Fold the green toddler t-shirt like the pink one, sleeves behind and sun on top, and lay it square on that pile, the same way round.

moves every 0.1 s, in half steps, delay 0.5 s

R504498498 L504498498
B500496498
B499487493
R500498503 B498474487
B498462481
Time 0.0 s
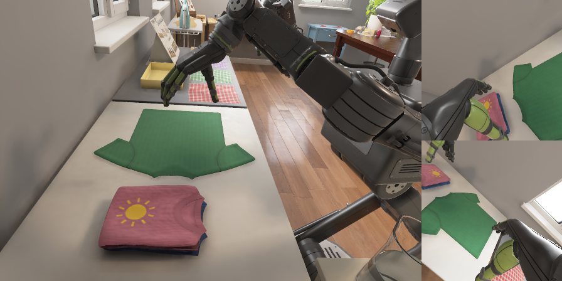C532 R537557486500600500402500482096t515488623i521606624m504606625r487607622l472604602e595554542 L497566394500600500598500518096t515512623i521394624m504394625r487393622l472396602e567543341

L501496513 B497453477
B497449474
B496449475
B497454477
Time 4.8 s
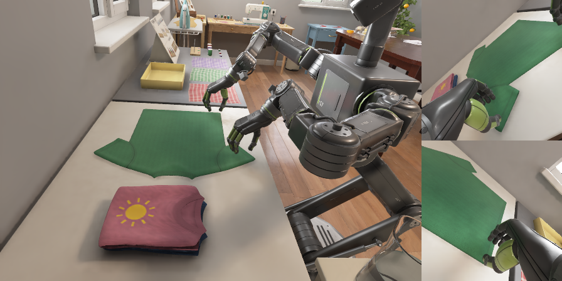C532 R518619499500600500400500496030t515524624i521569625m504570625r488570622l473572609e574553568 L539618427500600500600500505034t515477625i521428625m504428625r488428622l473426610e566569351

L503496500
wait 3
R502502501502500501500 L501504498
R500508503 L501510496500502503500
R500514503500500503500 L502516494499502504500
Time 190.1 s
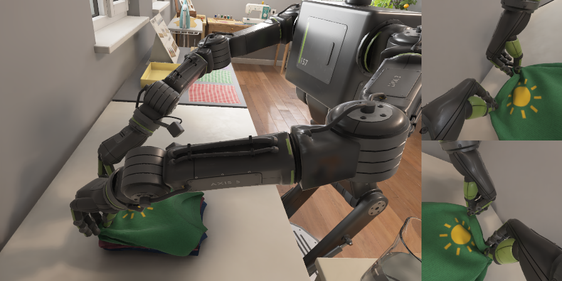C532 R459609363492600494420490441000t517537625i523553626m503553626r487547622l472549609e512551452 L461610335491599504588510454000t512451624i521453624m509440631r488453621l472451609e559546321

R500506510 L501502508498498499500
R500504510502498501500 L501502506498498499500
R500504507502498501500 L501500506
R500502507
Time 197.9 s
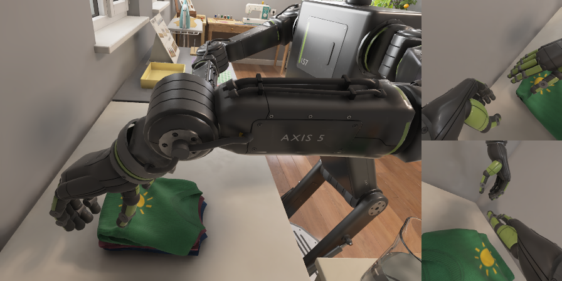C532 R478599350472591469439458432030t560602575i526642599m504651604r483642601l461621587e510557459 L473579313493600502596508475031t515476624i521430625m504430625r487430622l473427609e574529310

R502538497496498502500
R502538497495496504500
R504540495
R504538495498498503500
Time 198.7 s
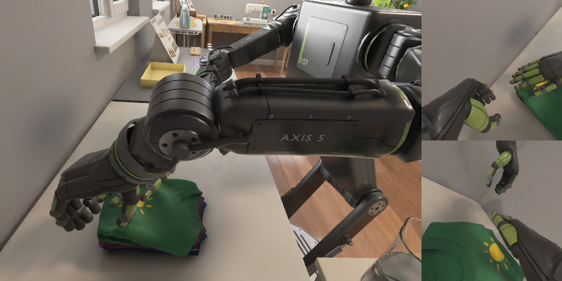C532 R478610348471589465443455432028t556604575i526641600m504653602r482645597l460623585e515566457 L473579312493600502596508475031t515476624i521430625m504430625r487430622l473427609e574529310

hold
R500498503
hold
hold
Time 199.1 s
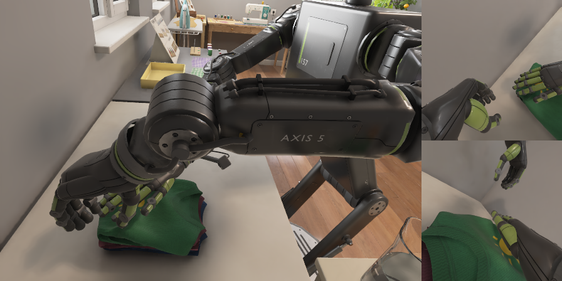C532 R478618347470588463444453432028t556604575i526641600m504653602r482645597l460623585e518570456 L473579312493600502596508475031t515476624i521430625m504430625r487430622l473427609e574529310

R502500504
R502504504
R500508503
R502508501
R503508502
R503508502
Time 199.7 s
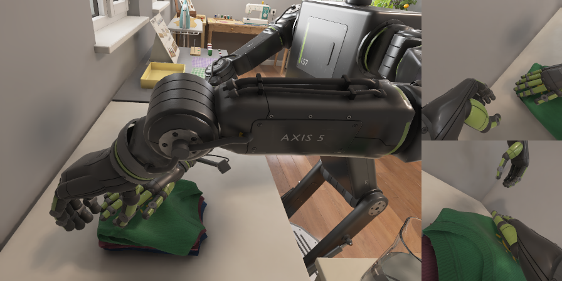C532 R478619346470588463445452432028t556604575i526641600m504653602r482645597l460623585e518570456 L473579312493600502596508474031t515476624i521430625m504430625r487430622l473427609e574529310

R502508504
R500508503
R502508501
R503510502
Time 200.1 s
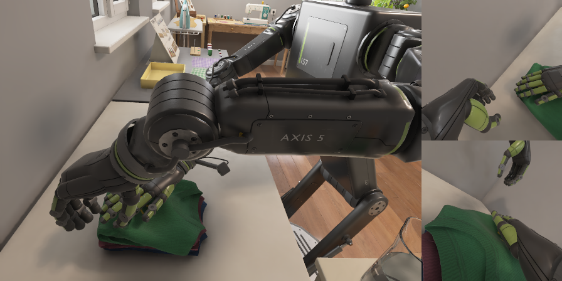C532 R478621346470588463445452432028t556604575i526641600m504653602r482645597l460623585e520571455 L473579313493600502596508474031t515476624i521430625m504430625r487430622l473427609e574529310

R502510504
R502508504
R502508504
R502510504
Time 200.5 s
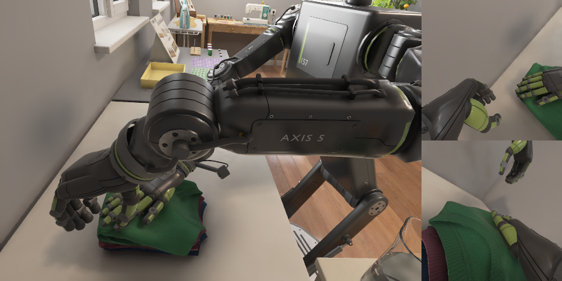C532 R477623346470588463445452432028t556604575i526641600m504653602r482645597l460623585e521573454 L473579313493600502596508474031t515476624i521430625m504430625r487430622l473427609e574529310

R502510501
R502510501
R502510504i501503496
R502510504i501503495
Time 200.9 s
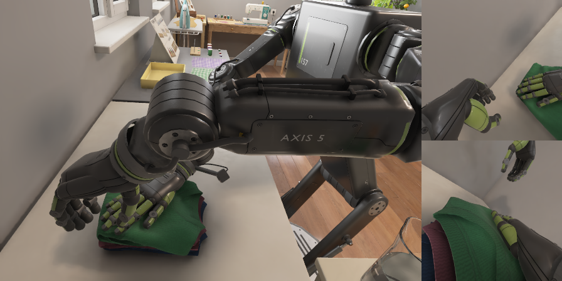C532 R478626346470588462445452432028t556604575i526641600m504653602r482645597l460623585e522574454 L473579313493600502596508475031t515476624i521430625m504430625r487430622l473427609e574529310

R502512504i501503495
R502516504i501503494m500499501
R500496503i501503495
Ri501503495
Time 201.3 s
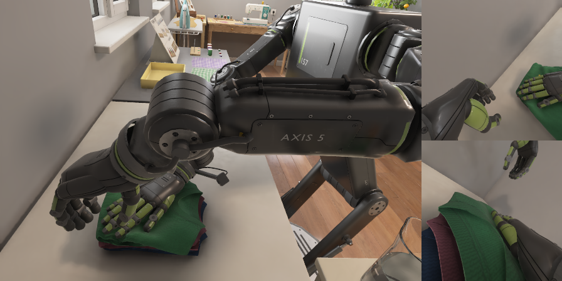C532 R478628346470588462445452432029t556604575i526641600m504654601r482645597l460623585e524575453 L473579313493600502596508475031t515476624i521430625m504430625r487430622l473427609e574529310

Ri501503494
Ri501504492
Ri501504491
Ri501502496
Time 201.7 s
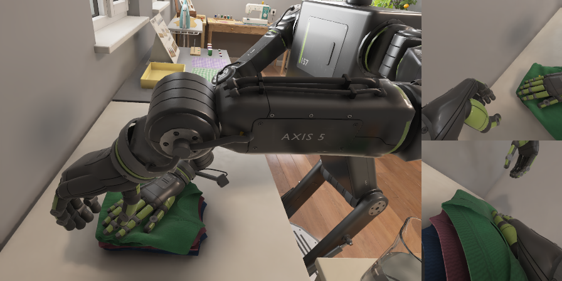C532 R478629346470588462445452432029t555604574i526644597m504654602r482645597l460623585e524575453 L473579313493600502596508474031t515476624i521430625m504430625r487430622l473427609e574529310

Ri500498503
Ri499498504
Ri499496505
hold
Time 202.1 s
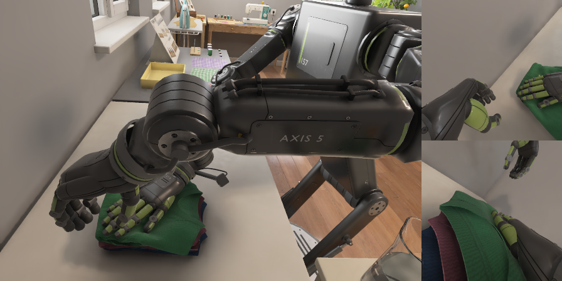C532 R478628346470588462445452432030t555604574i527646594m504653602r482645597l460623585e524575453 L473579313493600502596508474031t515476624i521430625m504430625r487430622l473427609e574529310

hold
hold
Ri500500499
Ri500500498
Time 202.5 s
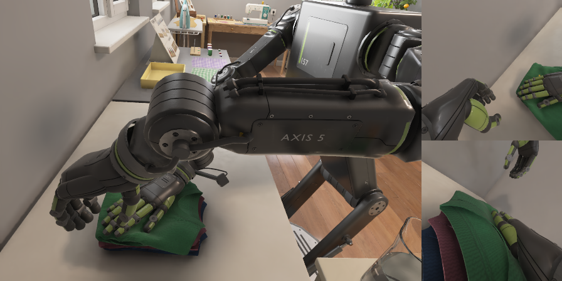C532 R478628346470588462445452432030t555604574i527645595m504653602r482645597l460623585e524575453 L473579313493600502596508475031t515476624i521430625m504430625r487430622l473427609e574529310

Ri500500498
Ri501504493
Rt501500500i500501496
Ri500502495
Ri501503494
Rt501500500i500501499
Ri500498503
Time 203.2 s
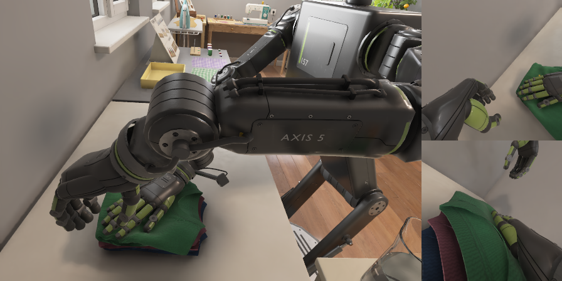C532 R478628346470588462445452432028t555604574i526641600m504653602r482645597l460623585e524575453 L473579313493600502596508475031t515476624i521430625m504430625r487430622l473427609e574529310

Ri500498504
Rt501499500i500499502
Rt499500500
hold
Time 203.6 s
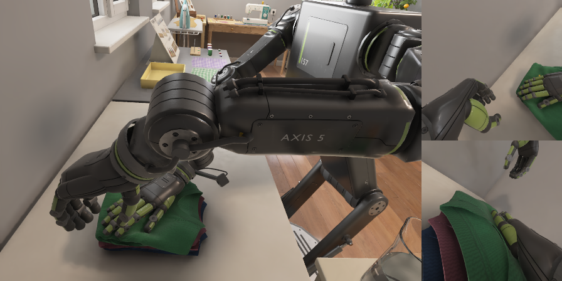C532 R478628346470588462445452432030t557604574i527645593m504653602r482645597l460623585e524575453 L473579313493600502596508475031t515476624i521430625m504430625r487430622l473427609e574529310

hold
hold
Rt499500501
hold
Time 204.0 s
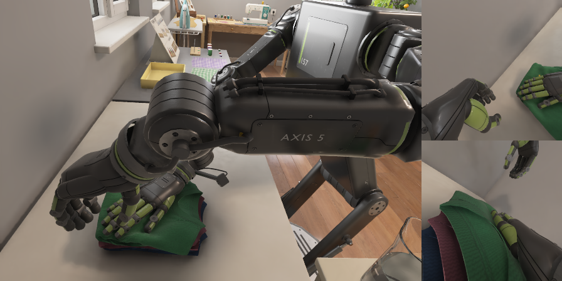C532 R478628346470588462445452432029t556604574i527643597m504653602r482645597l460623585e524575453 L473579313493600502596508474031t515476624i521430625m504430625r487430622l473427609e574529310

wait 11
Rt500500499
hold
Rt501500500
hold
hold
hold
hold
hold
hold
R502492504
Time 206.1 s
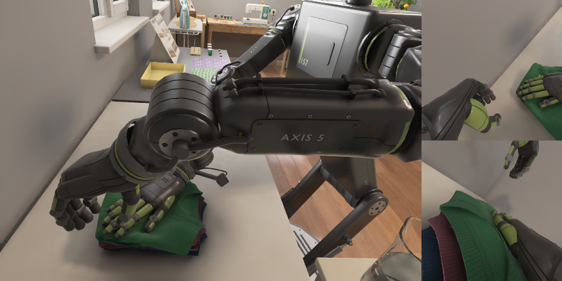C532 R478628346470588462445452432029t556604574i527643597m504653602r482645597l460623585e524575453 L473579313493600502596508474031t515476624i521430625m504430625r487430622l473427609e574529310

R502484504t500499500
R500476503
R500472503t500500501
R500468503502500501500i500501500
R502468504t499501500
R503468502
R504470505501498498500i500501499
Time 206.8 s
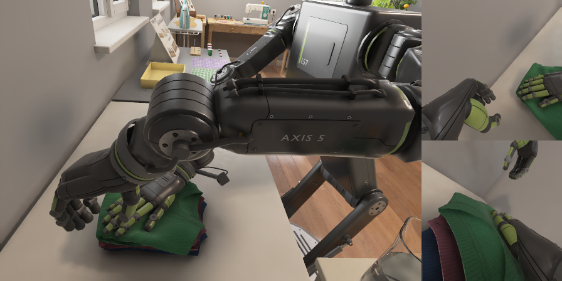C532 R478627346470588463445452432029t556604574i527643597m504653602r482645597l460623585e522574454 L473579312493600502596508475031t515476624i521430625m504430625r487430622l473427609e574529310

R505470511t501500500i500501498
R506470519502496497500e476474520
R511472535505492496500e467470538
R512470555505488496500i500501498e461466558
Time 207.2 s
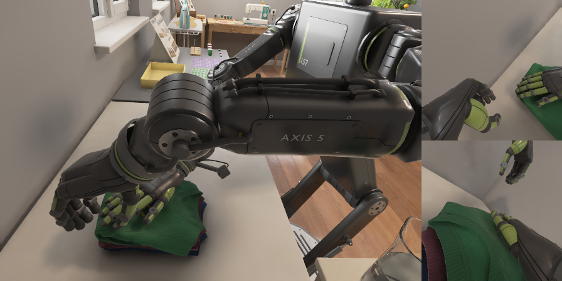C532 R478621347470588463445452432030t556604575i527644597m504653602r482645597l460623585e520572455 L473579313493600502596508474031t515476624i521430625m504430625r487430622l473427609e574529310

R518472575506482495500t498501500i500501498
R521472587509478494500t499500500
R525476595510476493500t501500500
R525480595511476491500t499500500
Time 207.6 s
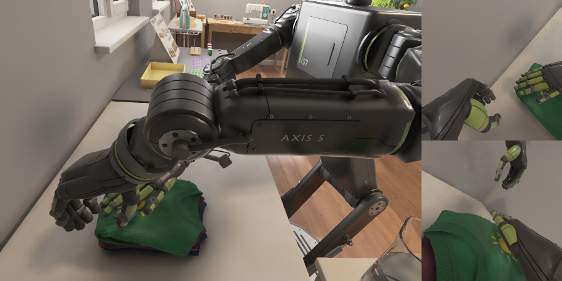C532 R479615349472589464446454429029t557603574i527643598m504653602r482645597l460623585e514567461 L473579312493600502596508475031t515476624i521430625m504430625r487430622l473427609e574529310

R524484589513476492500t499500500
R521490580512478494500t499500500e482426556
R520496574512480494500e487428545
R519502573514482495500e491428536
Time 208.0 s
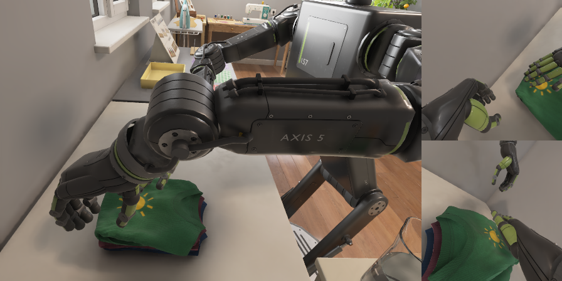C532 R483610365479592466454460420028t556604574i526641600m504653602r482645597l460623585e506558479 L473579313493600502596508474031t515476624i521430625m504430625r487430622l473427609e574529310

R518506570514482495500
R518508570514482495500
R517510565514482495500
R518512557512484497500
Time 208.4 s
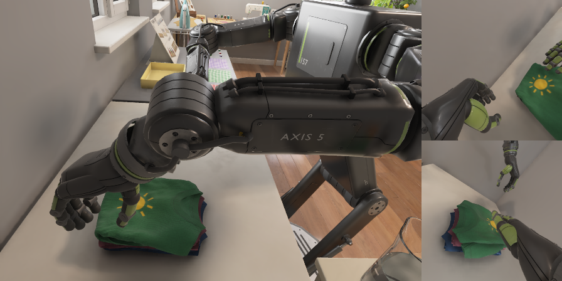C532 R488608384489595472467470411028t555604574i526641600m504653602r482645597l460623585e502544493 L473579313493600502596508474031t515476624i521430625m504430625r487430622l473427609e574529310

R515516548511486498500
R512518541511488498500
R509516529508490499500
R508518520506494499500
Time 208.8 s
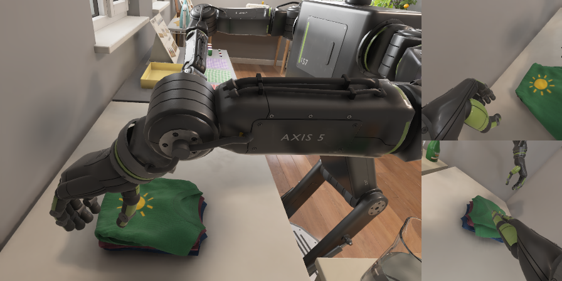C532 R491610399495598480478480405028t555604574i526641600m504653602r482645597l460623585e501530499 L473579313493600502596508475031t515476624i521430625m504430625r487430622l473427609e574529310

R505522514506496499500
R504524508504496498500
R502526504503496500500
R505530504
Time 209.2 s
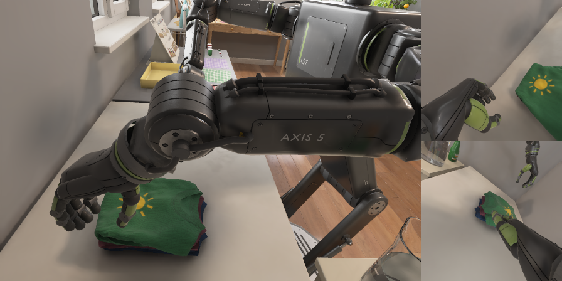C532 R494614409498599488488488402028t555604574i526641600m504653602r482645597l460623585e502521497 L473579313493600502596508475031t515476624i521430625m504430625r487430622l473427609e574529310

R504530505502498501500
R504528505
R502526504
R502522504
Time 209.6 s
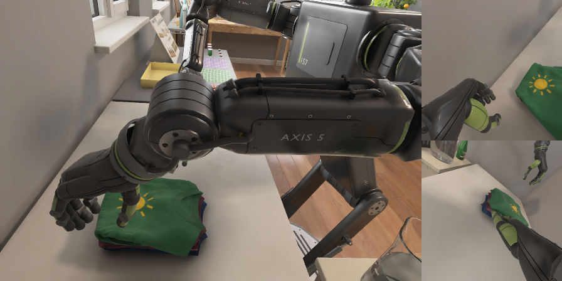C532 R494618411499600491491491401028t555604574i526641600m504653602r482645597l460623585e501521493 L473579313493600502596508475031t515476624i521430625m504430625r487430622l473427609e574529310

R500512503
hold
hold
hold
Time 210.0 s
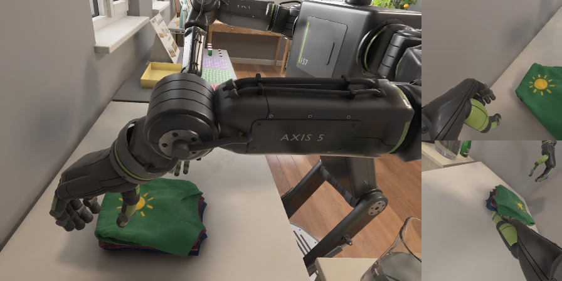C532 R495625411499600492492492401028t555604574i526641600m504653602r482645597l460623585e501527493 L473579313493600502596508474031t515476624i521430625m504430625r487430622l473427609e574529310

R504498501
R505498496
R503498492
R503498492
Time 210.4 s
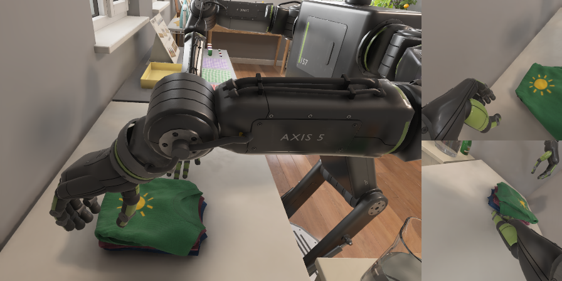C532 R494628411499600492492492401028t555604574i526641600m504653602r482645597l460623585e501529493 L473579312493600502596508475031t515476624i521430625m504430625r487430622l473427609e574529310

R503496492
R504496491
R503492492
R502492494
R502490494
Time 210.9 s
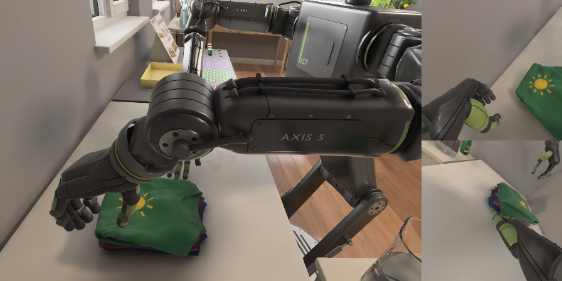C532 R495628410499600492492492401028t555604574i526641600m504653602r482645597l460623585e501529492 L473579312493600502596508475031t515476624i521430625m504430625r487430622l473427609e574529310

R502490494
R502488494
R504488495
R505490494
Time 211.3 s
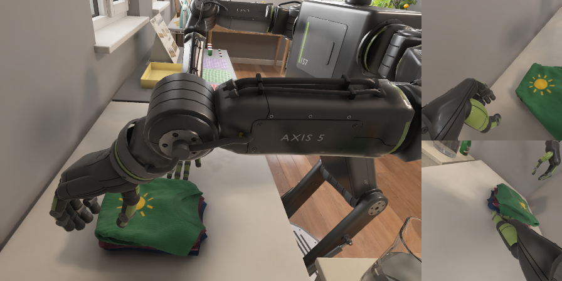C532 R495627408499600492492492401028t555604574i526641600m504653602r482645597l460623585e501529490 L473579313493600502596508475031t515476624i521430625m504430625r487430622l473427609e574529310

R503492492
R502492494
R502492494
R503492492
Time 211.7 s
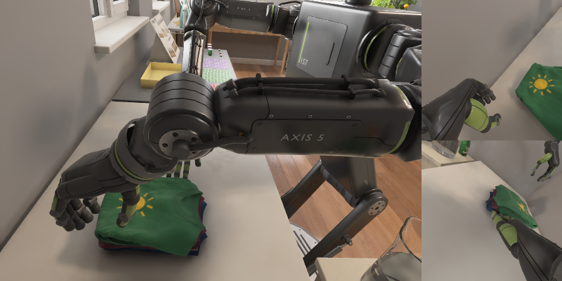C532 R495625406499600492492492401028t555604574i526641600m504653602r482645597l460623585e501527489 L473579313493600502596508474031t515476624i521430625m504430625r487430622l473427609e574529310

R503494490
R503496490
R501496491
R501496491m500501499
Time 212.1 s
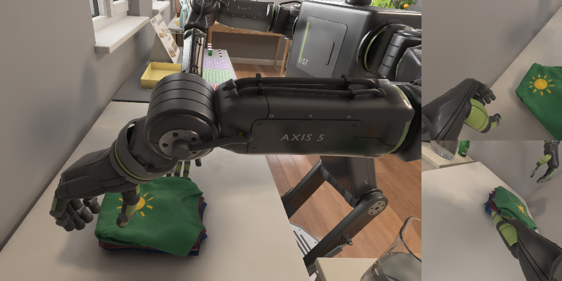C532 R495624404499600492492492401028t555604574i526641600m504653602r482645597l460623585e501525487 L473579313493600502596508474031t515476624i521430625m504430625r487430622l473427609e574529310

R504498491
R504500491
R503500492
R503498492
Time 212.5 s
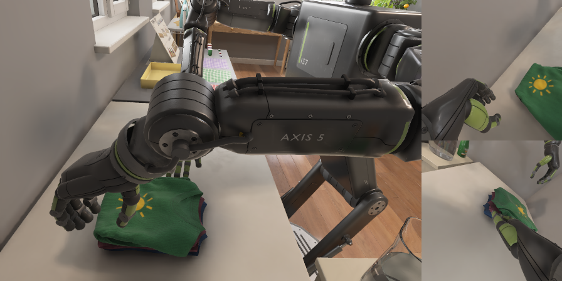C532 R495623402499600492492492401028t555604574i526641600m504653602r482645597l460623585e501525484 L473579313493600502596508474031t515476624i521430625m504430625r487430622l473427609e574529310

R503498492
hold
hold
hold
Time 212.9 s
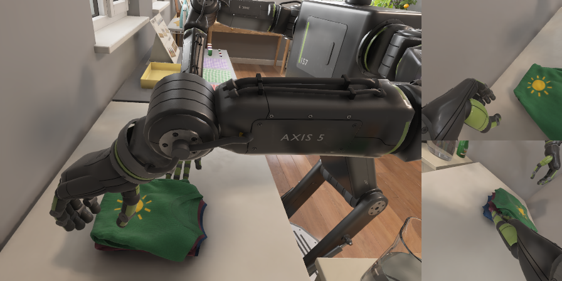C532 R495623399499600492492492401028t555604574i526641600m505653602r482645597l460623585e501525482 L473579313493600502596508475031t515476624i521430625m504430625r487430622l473427609e574529310

hold
hold
Le492486504
Le494470505
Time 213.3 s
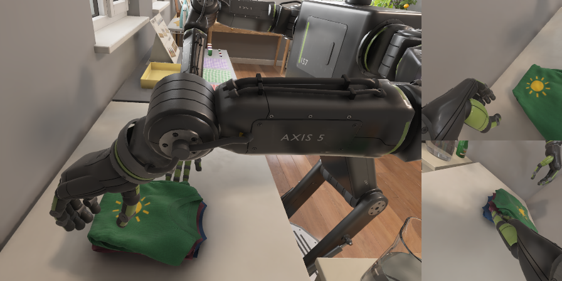C532 R495623398499600492492492401029t555604574i526641600m505653602r482645597l460623585e501525481 L473579313493600502596508475031t515476624i521430625m504430625r487430622l473427609e574529310

Le491470506
Le490470507
Rm499500500 Le489470509
Le490470510
Le489470512
Le486472512
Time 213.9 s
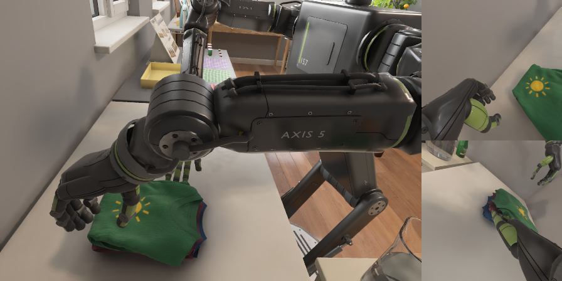C532 R495623398499600492492492401029t555604574i526642600m505653602r482645597l460623585e501525481 L473579313493600502596508474031t515476624i521430625m504430625r487430622l473427609e574524310

Le488474513
Le489480512
hold
hold
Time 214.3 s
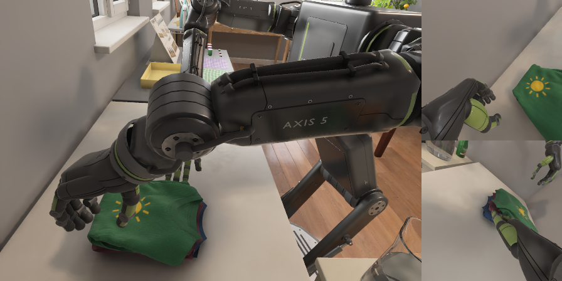C532 R495623398499600492492492401029t555604574i526642600m504653602r482645597l460623585e501525481 L473579313493600502596508474031t515476624i521430625m504430625r487430622l473427609e572517312

hold
hold
L510502500498494499500t500508500i500492500m500493500r500492500l500492500
L518508499500486497500
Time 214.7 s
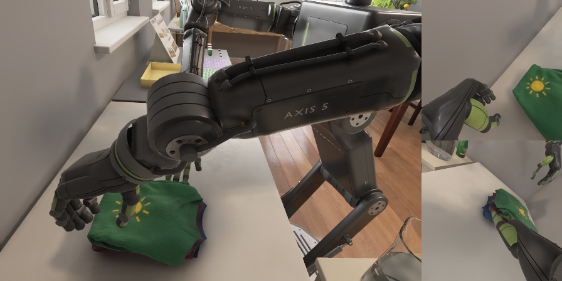C532 R495623398499600492492492401029t555604574i526642599m504653602r482645597l460623585e501525481 L473579313493600502596508474031t515476624i521430625m504430625r487430622l473427609e571513314

L523512499500480497500e514492495
L527514500500478497500e515492493
L530518500498476496500e514490495
Rm501500500 L530522497499474494500e507486500
L530528500499474494500e503488502
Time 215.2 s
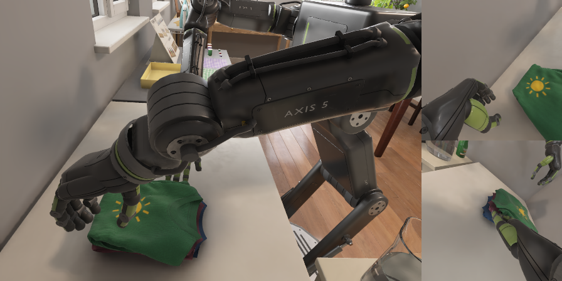C532 R495623398499600492492492401029t555604574i526642599m504653602r482645597l460623585e501525481 L474580312493600502597507477039t515480624i521425625m504426625r487425622l473423609e572511314

L530530500499476494500e504494501
L530534500501478496500e504508495
L529536501500480497500e506514492
L525540503500486497500e503520492
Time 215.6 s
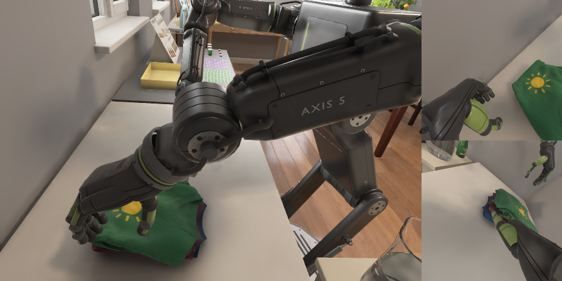C532 R495623398499600492492492401029t555604574i526642599m504653602r482645597l460623585e501525481 L479584311496600500600504494047t515484624i521422625m504423625r487422622l473420609e576508313

Rm500500501 L519542504501490498500e500526493
L516544505e501532491
L515544506e501534491
Rm500501498 L514546505e499540492
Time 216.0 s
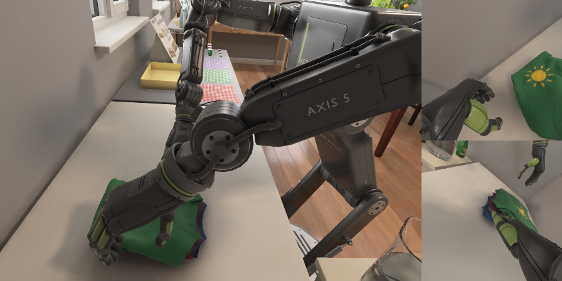C532 R495623398499600492492492401029t555604574i526642599m505653602r482645597l460623585e501525481 L485592311499600500599501511047t515484624i521422625m504423625r487422622l473420609e578508312

Rm500502497 L511546505e497540493
L510546507e497546493
Rm500502498 L508544506e499544494
L506540505e497538498
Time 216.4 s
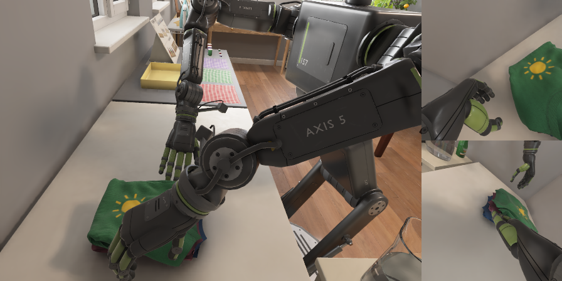C532 R495623398499600492492492401029t555604574i526642599m505653602r482645597l460623585e501525481 L489601311500600500599500517047t515484624i521422625m504423625r487422622l473420609e579514310

Ri500502497m500502497 L503534507e496536499
Rm500502497 L503528507e498534499
Rm500500498 L504524505
Rm500499500 L502512504
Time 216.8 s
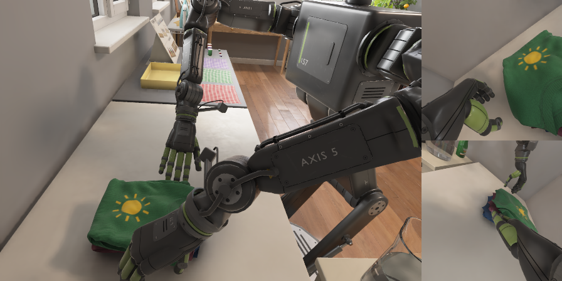C532 R495623398499600492492492401028t555604574i526642599m505653603r482645597l460623585e501525481 L491612312500600500599499517047t515484624i521422625m504423625r487422622l473420609e579523308

Rm500499501
L502496504
hold
hold
